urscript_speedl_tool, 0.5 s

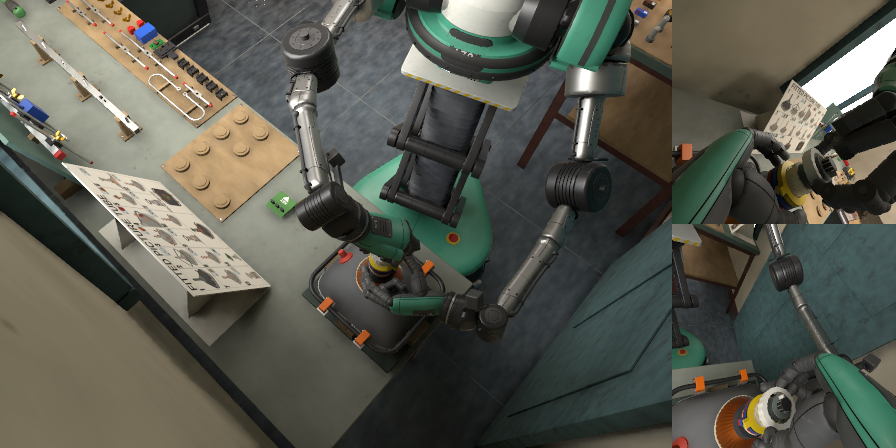R 83 861 377, 1 100 0, 100 -1 2, 45, tips 15 16 124, 24 76 125, 6 76 125, -10 41 61, -22 40 55. L 87 915 371, -46 9 89, 87 -19 46, 61, tips 15 -9 124, 23 -85 126, 7 -84 125, -10 -40 66, -22 -39 60. Base. Camera 1152, 0 90 44, 100 0 0

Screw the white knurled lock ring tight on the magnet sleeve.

speedl(in_tool([0.000, -0.002, 0.022, 0.00, 0.00, 0.00]), a=5) # right
rq_move(176) # right
set_thumb([0.000, 0.000, 0.000]) # right
set_index([0.000, 0.000, 0.000]) # right
set_middle([0.000, 0.000, 0.000]) # right
set_ring([0.000, 0.000, 0.000]) # right
set_little([0.000, 0.000, 0.000]) # right
speedl(in_tool([0.000, 0.000, 0.000, 0.00, 0.00, 0.00]), a=5) # left
rq_move(93) # left
set_thumb([0.000, 0.000, 0.000]) # left
set_index([0.000, 0.000, 0.000]) # left
set_middle([0.000, 0.000, 0.000]) # left
set_ring([0.000, 0.000, 0.000]) # left
set_little([0.000, 0.000, 0.000]) # left
set_base([0.000, 0.000, 0.000])
